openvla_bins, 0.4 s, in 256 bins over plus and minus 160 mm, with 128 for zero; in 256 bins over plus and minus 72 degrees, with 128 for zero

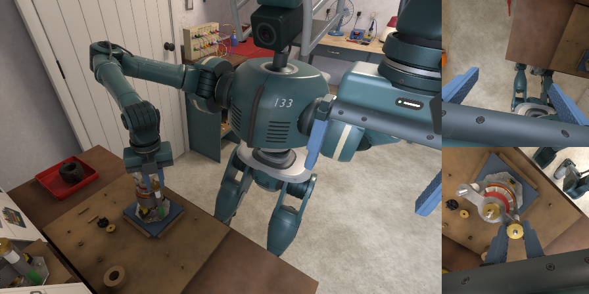R -178 100 627, -1 79 61, 96 -17 23, 23. L 167 37 270, -1 79 61, -82 -36 45, 110. Base. Camera 640, 1 -79 -61

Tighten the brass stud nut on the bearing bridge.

129 128 128 127 200 184 29 128 128 128 128 128 128 255 128 128 128
